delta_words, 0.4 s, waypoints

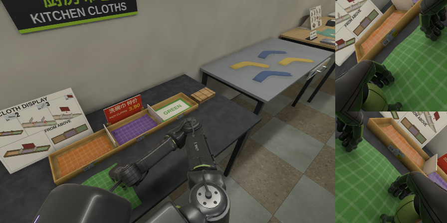R -231 739 338, -1 100 0, -76 -1 65, 46, tips 15 16 124, 21 77 125, 4 77 126, -13 77 121, -28 80 110. L -364 738 235, 0 100 1, 45 1 -89, 46, tips 15 -16 124, 21 -77 126, 4 -77 125, -13 -78 122, -28 -80 110. Base. Camera 764, -1 66 75, 100 2 0

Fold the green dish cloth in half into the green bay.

R right 2 down 12 near 1 tipaway 0 close 1t500500500i500500500m501500500r500499500l500500500 L right 3 down 13 near 2 tipaway 1 open 1t500500500i500500500m500500500l500500500 B500500500
